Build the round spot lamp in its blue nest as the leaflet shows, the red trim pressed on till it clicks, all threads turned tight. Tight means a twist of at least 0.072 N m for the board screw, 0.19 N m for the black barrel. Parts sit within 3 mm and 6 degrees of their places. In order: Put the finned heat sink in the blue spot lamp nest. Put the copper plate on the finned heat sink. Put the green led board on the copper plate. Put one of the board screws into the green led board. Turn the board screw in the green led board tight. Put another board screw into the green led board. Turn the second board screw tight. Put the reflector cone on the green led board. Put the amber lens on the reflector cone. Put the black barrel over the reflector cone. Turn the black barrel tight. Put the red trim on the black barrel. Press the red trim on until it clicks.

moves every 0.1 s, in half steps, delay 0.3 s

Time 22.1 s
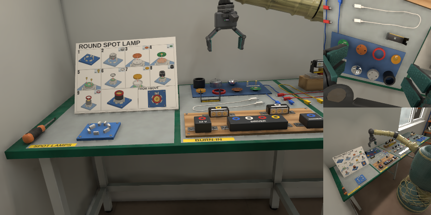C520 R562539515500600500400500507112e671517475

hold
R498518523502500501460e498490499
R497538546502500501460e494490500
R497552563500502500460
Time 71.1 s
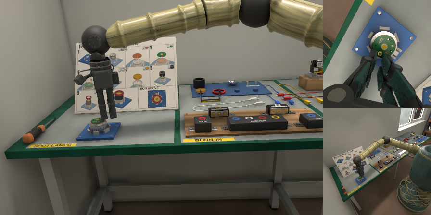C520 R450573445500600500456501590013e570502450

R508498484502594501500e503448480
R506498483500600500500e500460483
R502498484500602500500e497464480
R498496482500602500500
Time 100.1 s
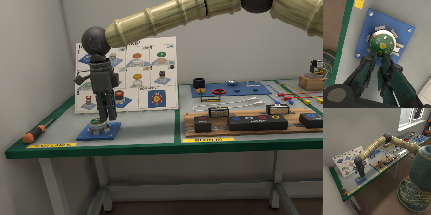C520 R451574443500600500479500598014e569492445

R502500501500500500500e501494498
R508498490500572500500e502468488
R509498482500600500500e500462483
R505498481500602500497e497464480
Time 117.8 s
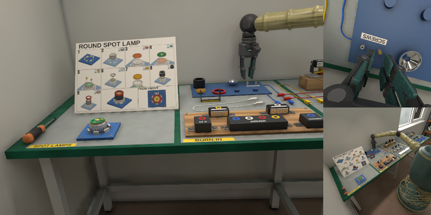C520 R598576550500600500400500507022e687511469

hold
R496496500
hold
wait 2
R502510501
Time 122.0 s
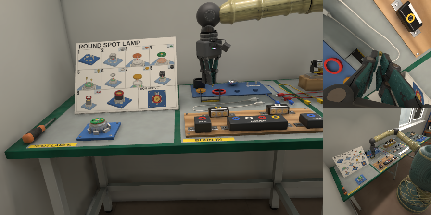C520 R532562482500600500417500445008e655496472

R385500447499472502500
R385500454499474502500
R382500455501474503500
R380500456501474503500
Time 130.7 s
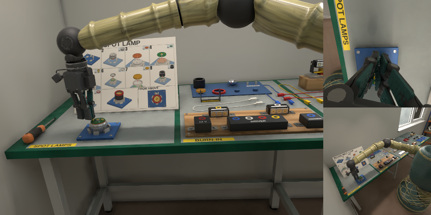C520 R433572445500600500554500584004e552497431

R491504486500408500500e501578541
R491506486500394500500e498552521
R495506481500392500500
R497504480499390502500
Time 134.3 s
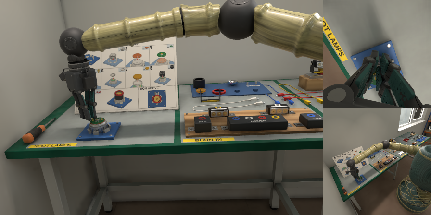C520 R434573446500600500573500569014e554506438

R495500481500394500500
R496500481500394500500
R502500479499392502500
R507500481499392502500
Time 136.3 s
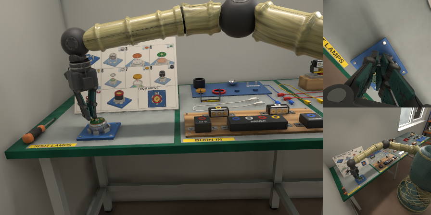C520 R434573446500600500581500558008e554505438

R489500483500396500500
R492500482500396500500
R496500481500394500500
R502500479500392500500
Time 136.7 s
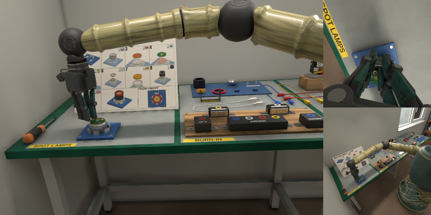C520 R432573444500600500541500591014e553508438

R505500481500392500500
R509500482499392502500
R506502490500434500494
R497500503500520500500
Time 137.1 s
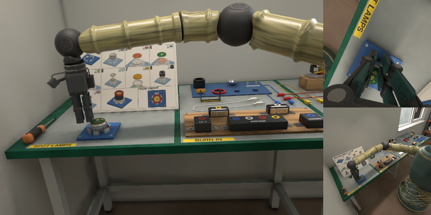C520 R432573439500600500461500592014e553511439

R491498513498586499500
R494498517498606499500
R495498518500608500500
R500498517501606498497e499474487
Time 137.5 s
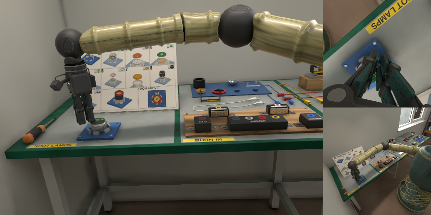C520 R432573440500600500463500593008e553512439

R505498515501604498506
R509498514503606499500
R512500513500598500510
R503500503500532500506e504504506
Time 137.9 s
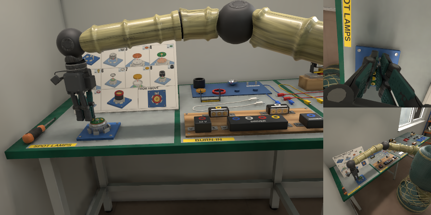C520 R432573444500600499542500591008e553507437

R494498493500450500500
R489500483500406500500
R494502483500396500500
R496502481500396500500
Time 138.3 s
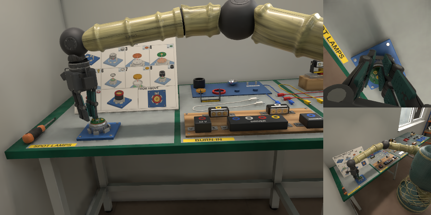C520 R433573445500600499561500579014e553507438

R499500480499392502500
R503498480499392502500
R509500482500392500500
R508502486500418500494
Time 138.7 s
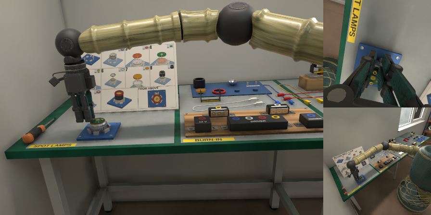C520 R432573441500600500485500599014e553511438

R498500499500500500500
R493498512500576500500
R493498519500606500497
R497498518500608500500
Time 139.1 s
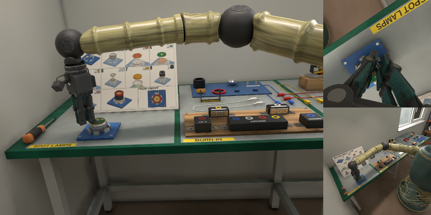C520 R433573439500600500443500582008e554512440

R500498517500606500500e496474488
R504498517500606500500
R508498514501604498500
R512498513501604498506
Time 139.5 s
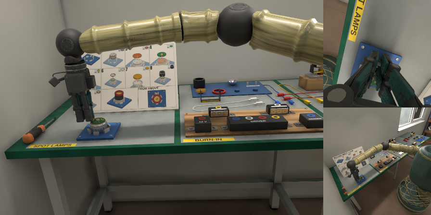C520 R432573443500600499520501598008e553509437

R505498504500548500500
R495498492500464500500e497514501
R491500486500412500500
R491502484500398500500
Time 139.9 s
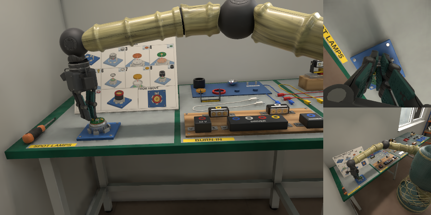C520 R433573445500600500570500572014e554505437

R495502481499394502500
R499502480499392502500
R503500480500392500500
R507500481500392500500
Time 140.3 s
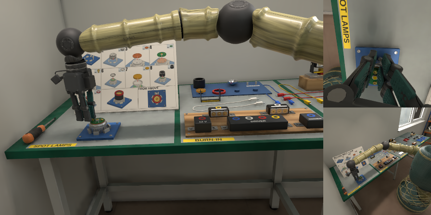C520 R432573442500600500510500599014e552510437

R508500484499406502494
R503500499500484500500
R494498510500566500500
R492498516500602500500
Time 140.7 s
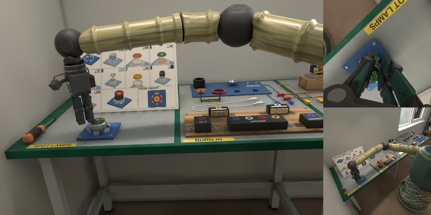C520 R433573438500600500437500578013e554512440

R497498520500608500500
R501498520500608500497e494476489
R504498519501606498500e502472488
R506498513501604498500e503478493
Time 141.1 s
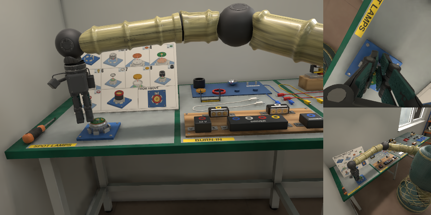C520 R432573442500600500506501600008e553510438

R510498512500604500500
R507498505500564500506e507494505
R498498493500480500500e494514504
R489500485500418500500
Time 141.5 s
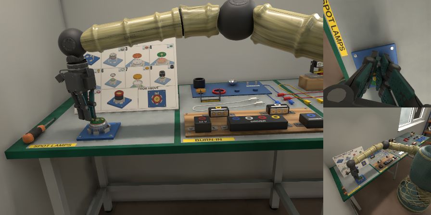C520 R433573446500600500569500572008e554505437

R489500483500398500500
R495502481500394500500
R499500480499392502500
R503500480499390502500
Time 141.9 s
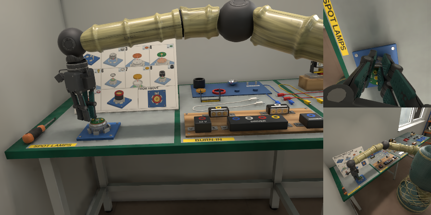C520 R432573443500600500534500594014e552509437

R507500481500392500500
R509502482500396500500
R507500488500428500500
hold
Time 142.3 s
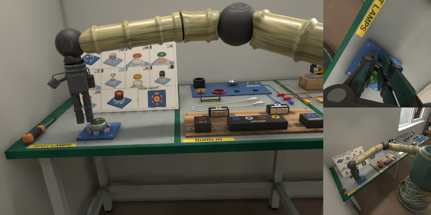C520 R433573439500600500446500584014e553511439

R500498500500496500500
hold
R499500502500504500494
R496500505500538500500
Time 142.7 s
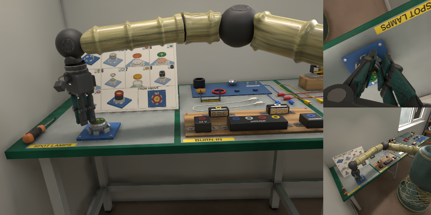C520 R434573438500600500428500570014e554512440

R493500512498580499500
R492500516498602499497
R495500519500608500500
R499498519502608501500e497480492
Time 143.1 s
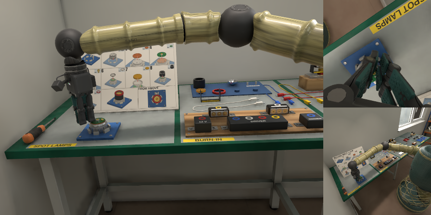C520 R433573439500600500452501588008e553511439

R502500516501606498500e501472487
R507500516501604498500
R510500512500602500500
R510500508500576500506
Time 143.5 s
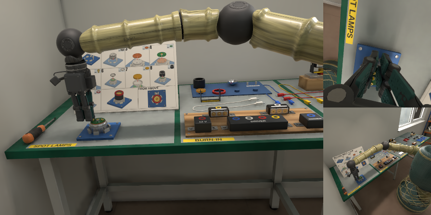C520 R432573444500600499541501591008e553508437

R499500497501500498500e500508500
R491498486502428501500e491518501
R489500483502400501500e494518500
R496500483500396500500
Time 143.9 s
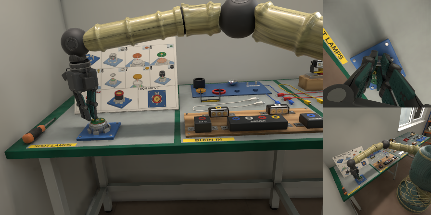C520 R433573445500600499569501573014e553506437

R498502482500394500500
R503500482499392502500
R505498481499392502500
R509500482500392500494
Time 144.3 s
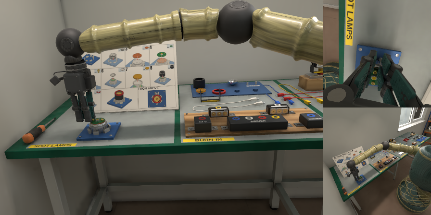C520 R432573442500600500498500600014e553510438

R505502491500448500500
R496500505500538500500
R492500516498594499500
R495500519498610499497
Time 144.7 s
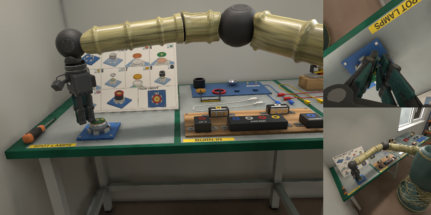C520 R433573439500600500441500581008e554511440

R499500519501608498500
R502500518501606498500e496476488
R505500515501604498500e502470490
R509498514502604501500
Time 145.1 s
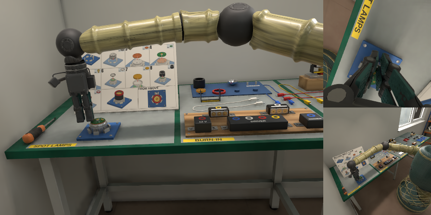C520 R432573442500600499508501600007e553510438

R509500510502588501506
R502500501500516500500e500508504
R492500488500438500500
R489500485500402500500
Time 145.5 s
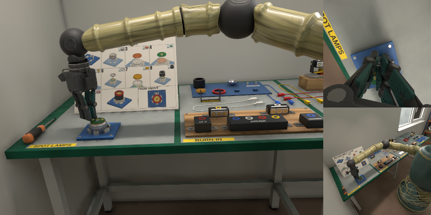C520 R434573446499600500574501568010e554505437

R494498483502396501500
R498500482502396501500
R503500482500394500500
R503500480500392500500
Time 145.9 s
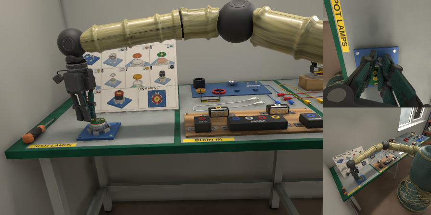C520 R432573443500600500522500598014e553509437

R507500481500392500500
R507500488500432500494
R499500504500520500500
R492500514498586499500
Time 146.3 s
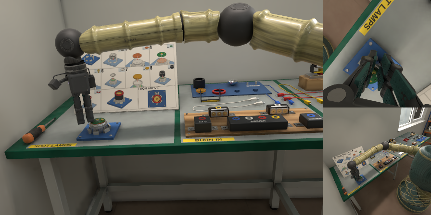C520 R433573439500600500443500582014e554511439

R493500519498608499500
R497500518500608500500
R500498517502606501497e497474490
R504500517501604498500e501468487
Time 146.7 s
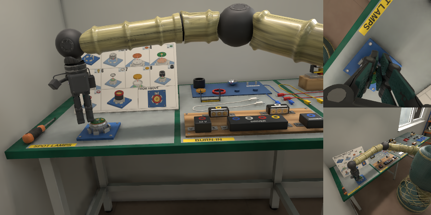C520 R432573441500600499484501599008e553511438

R508498514501604498500e503474493
R510500512501598498506e510486502
R504500501500532500500e506504507
R494498489502450501500
